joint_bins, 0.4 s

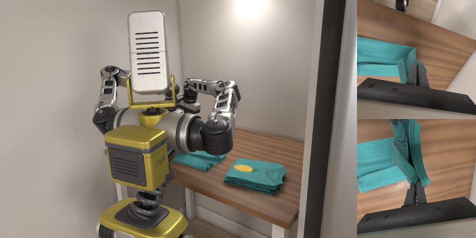R joints 104 -9 -102 52 -65 76 69, 498 133 948, 2 22 -97, 17 96 22, 4. L joints 122 36 -113 122 104 -86 69, 364 156 949, 9 21 -97, 16 96 22, 4. Torso joints 338. Base. Camera -711 -540 1424, 82 48 -31, 49 -87 -6

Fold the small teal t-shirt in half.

129 157 127 168 123 110 142 3 124 104 130 123 127 126 140 1 128 128 128 128
